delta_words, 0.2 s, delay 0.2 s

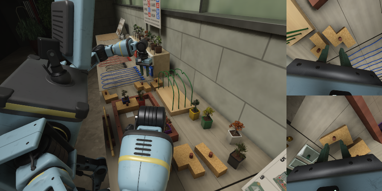R 1 488 299, 0 100 0, 25 0 97, 34. L -25 481 991, 1 100 -1, -87 1 50, 34. Base. Camera 601, -4 56 83, 100 8 0

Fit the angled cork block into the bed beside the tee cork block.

R right 0 tipaway 0 L left 28 near 7 ccw 21 B500500500
